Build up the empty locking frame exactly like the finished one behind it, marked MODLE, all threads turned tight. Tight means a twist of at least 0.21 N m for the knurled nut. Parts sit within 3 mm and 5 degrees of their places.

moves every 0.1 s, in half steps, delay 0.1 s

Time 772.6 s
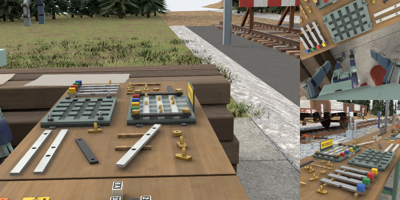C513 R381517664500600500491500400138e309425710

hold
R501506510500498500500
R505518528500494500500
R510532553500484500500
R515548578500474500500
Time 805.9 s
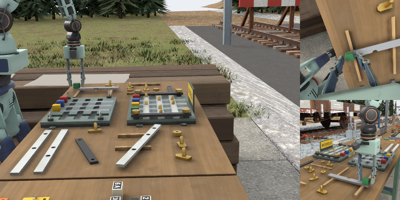C513 R400593754500600500600500502048e375442734

hold
hold
R500500500500500500472
hold
hold
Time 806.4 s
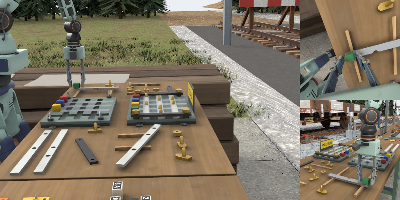C513 R400594754500600500600500502045e375443735

hold
hold
hold
hold
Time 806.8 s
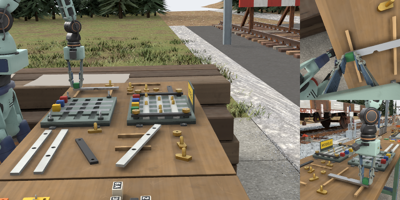C513 R400594754500600500600500502029e375443735

hold
R500480500
R500460500e467474485
R504438493e453460470
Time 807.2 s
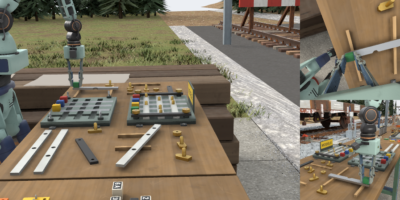C513 R400592754499600500600501502030e375442734

R503428477e446456457
R507442445502500496500e458462448
R511466417e476474444
R512486402502502496500e487484443
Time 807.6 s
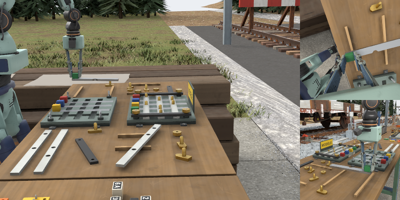C513 R401580746499600501600501502029e366434725

R516492399e493492446
R512494397502500496500e494494447
R511496399503500495500
R509496396
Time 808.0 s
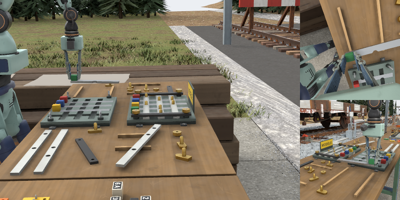C513 R404579724499600504600501502029e366432712

R505496398500500496500
R502496399503500495500
R501498401
R499498397501502494500
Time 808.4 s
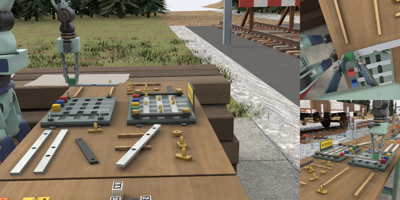C513 R405579702501600506600499502029e365431699

R498496399503502495500
R494496397503500495500
R492496396503500495500
R492496400
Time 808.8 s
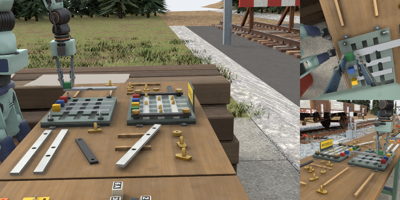C513 R404579680503600509600497502029e363432686

R492496400501500494500
R492496400503500495500
R492496396
R493496399500502496500e492518455
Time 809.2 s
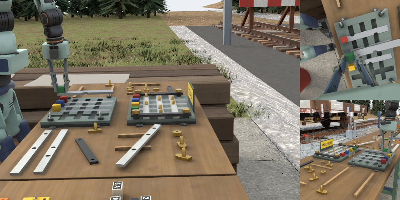C513 R403579658504599512600496502029e361435674

R492498400501502494500e493520453
R491502399501500494500e492526448
R491506402500500496500
R494520419
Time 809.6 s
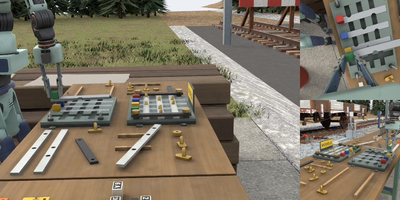C513 R401580636505599514600495501029e360439663

R495532438500500496500
R496534469
R500524491
R502512501
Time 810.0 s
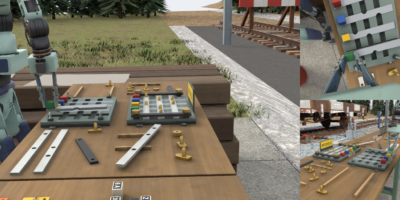C513 R400587624506599514600494501029e361447653

hold
hold
hold
hold
hold
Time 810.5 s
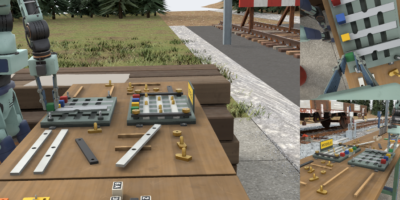C513 R401588625506599514600494501029e362448652

R504496502501500494500
R508496502502500492500
R507498499
R505502498
R502506501
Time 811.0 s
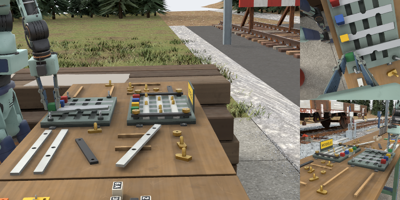C513 R402588625508599515600492501029e361448651

R499508502500500496500
R497506501
R498504499
R501502498
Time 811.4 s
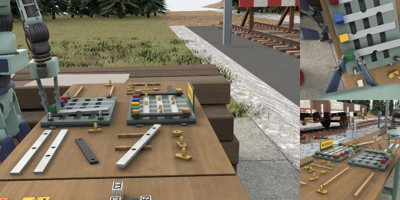C513 R402591625508599515600492501029e362449650

R499502497
R495500497
R494500499496500495500
R496500503490500497500
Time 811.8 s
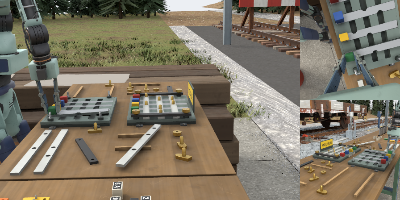C513 R401592624508599515600492501029e362450649

R500502504485500499500
R501504507484500500500
R502504505486500501500
R503500504492500502500
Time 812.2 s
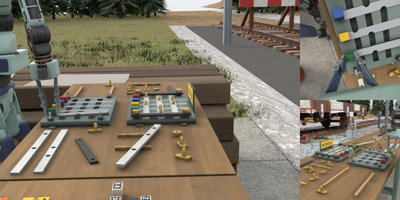C513 R401593625507600504600492501029e365448654

R504498502497500501500
hold
hold
hold
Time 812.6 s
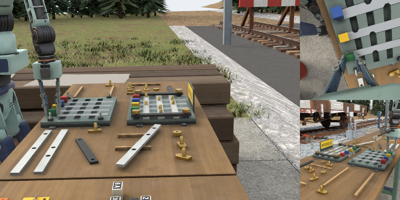C513 R402594626504600501600496502029e369448657

R502502501500500500512
hold
hold
hold
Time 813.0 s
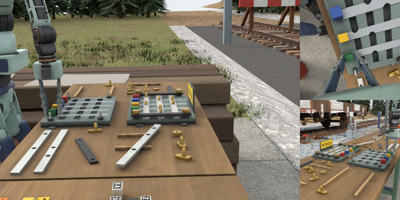C513 R402594626504600501600496502042e370449657

R499488502
R500468500
R511456492500506500492
R528454477500516500500
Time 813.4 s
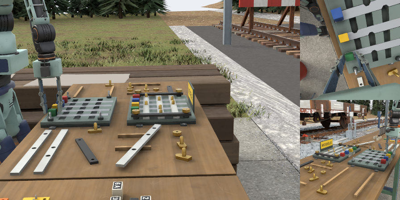C513 R402591626504600501600496502042e368446658

R556462455499536502500
R581478434499560502500
R597494425501582503500
R603498419501596503500
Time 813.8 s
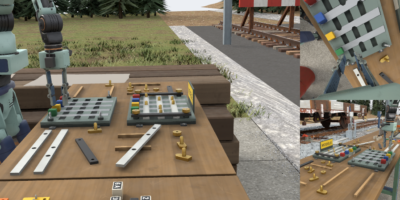C513 R413583617503600500597497475034e373448661

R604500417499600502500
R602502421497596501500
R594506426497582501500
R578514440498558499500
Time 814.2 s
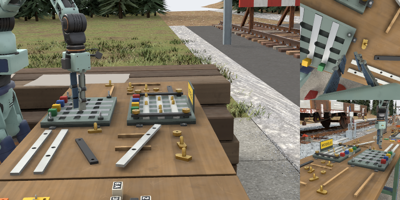C513 R435583599500600500555500417034e389466658

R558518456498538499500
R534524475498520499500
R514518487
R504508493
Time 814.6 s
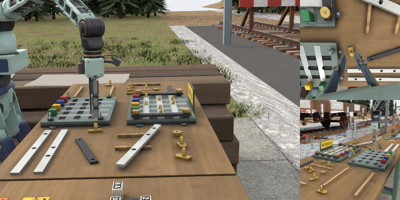C513 R447587590498600501526501404034e396485652

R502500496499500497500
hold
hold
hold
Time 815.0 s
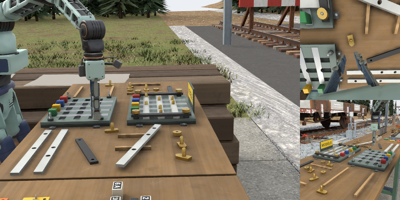C513 R448588589500600500526500403034e396486652

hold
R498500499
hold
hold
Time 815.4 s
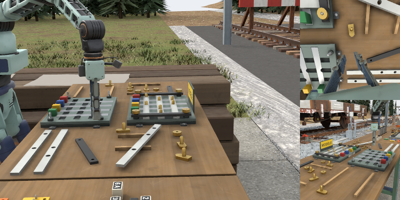C513 R448588589500600500526500403034e396486652

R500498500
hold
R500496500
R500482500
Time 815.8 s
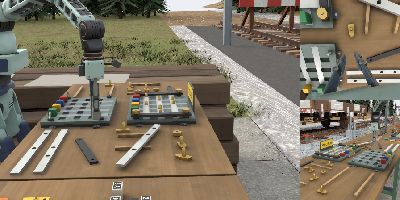C513 R447588589500600500526500403034e396485652

R502470505
R508474532500496500500e506468531
R515490560500490500500
R526498591500484500500
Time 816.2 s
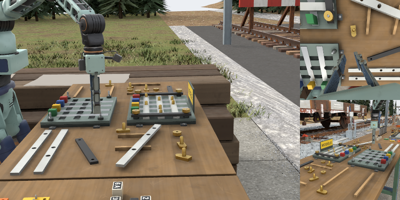C513 R449583593500600500528500404034e396481654

R528500608500480500500
R531498619500474500500
R532498622500472500500
R532500622501470503500
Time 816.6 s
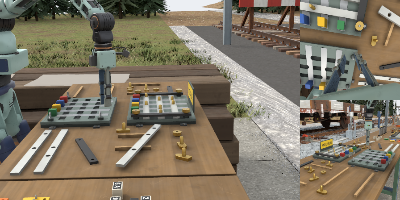C513 R455583617501600500544499410034e399471667

R533500625501466503500
R532500622500464500500
R533500625503464499500
R531500619502464501500e507490558
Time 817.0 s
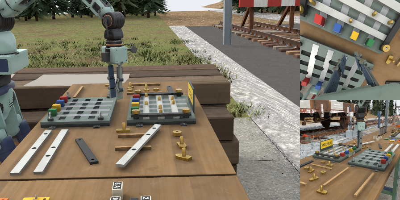C513 R462583645500600499565499424034e400464681

R533502620502462501500
R534500623500460500500
R533500620500460500500
R531500624502460501500
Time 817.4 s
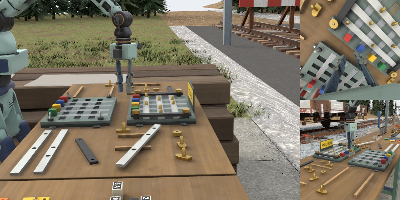C513 R469583671500600499584499446034e402462693

R533502625502460501500
R533500625500460500500
R533500625500462500500
R532500622500464500500
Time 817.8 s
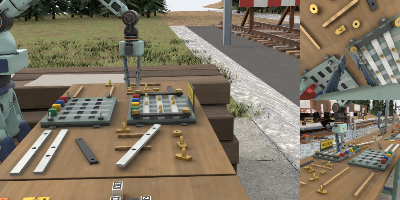C513 R476583698500600499597500474034e403464704

R532502622500466500500e514526555
R533502625502468501500e513532557
R532502622502470501500
R533502620501474498500
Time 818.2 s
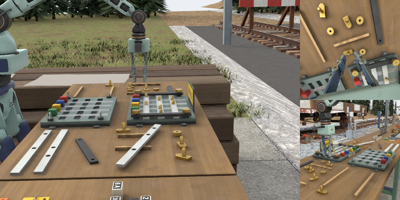C513 R482583724499600499600501499034e407470716

R531504619501476498500
R525512602501480498500
R519518578501486498500
R513522548501492498500
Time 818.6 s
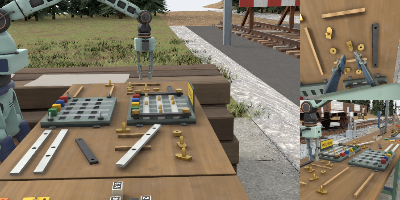C513 R488585747500600499599500515034e410481726

R506522526
R503514511
hold
hold
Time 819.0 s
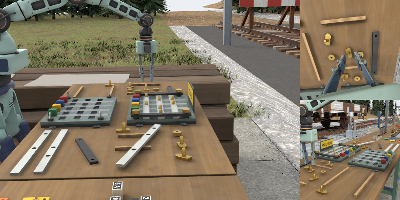C513 R490588753500600500598500517034e411487730

hold
R498514499
R496528500500502500500
R493536501
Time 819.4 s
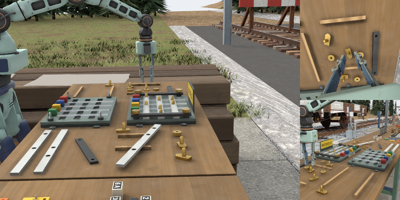C513 R489590753500600500599500517034e411488730

R495534502500502500500
R496528500
R498520499
R500508500
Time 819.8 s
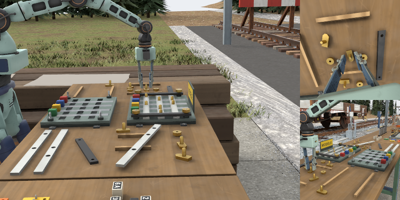C513 R488597753500600500599500516034e412491730

hold
hold
R500500500500500500466
hold
hold
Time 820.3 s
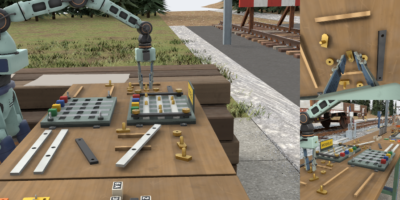C513 R488598753500600500599500516033e412491730

hold
hold
hold
hold
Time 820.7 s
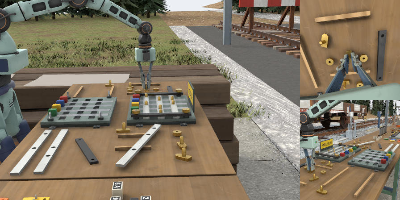C513 R488598753500600500599500516011e412491730

hold
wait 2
R500480500
R501458498
R495434493
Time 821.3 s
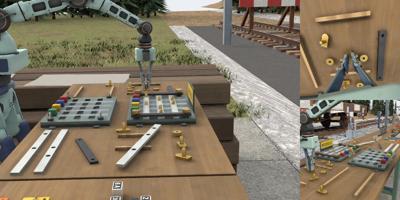C513 R488597753500600500599500516011e412490730

R484428480501502503500
R461438450498502504500
R439462419497504505500
R426482401497506505500e464416462
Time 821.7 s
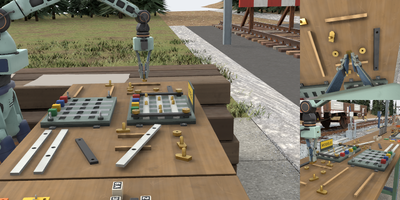C513 R484583748500600499599501515011e408477727

R424492397497506505500e464430465
R423498399494506506500
R421500398493506508500
R424500400493506508500
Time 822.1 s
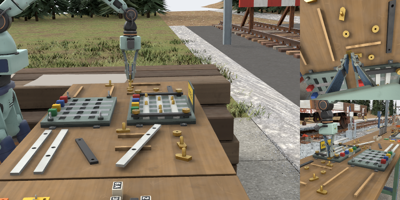C513 R468581726497600497599503511011e400460719

R422500396493506508500
R421498398495506509500
R423498402495506509500
R425498403493506508500
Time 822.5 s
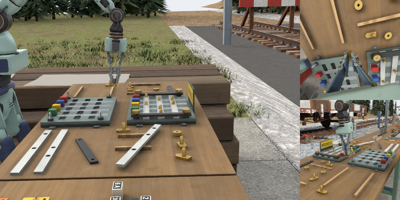C513 R451581705492599494599509507011e393451710

R422500401493506508500
R423500402496506507500
R427504404497504505500
R438516421497504505500
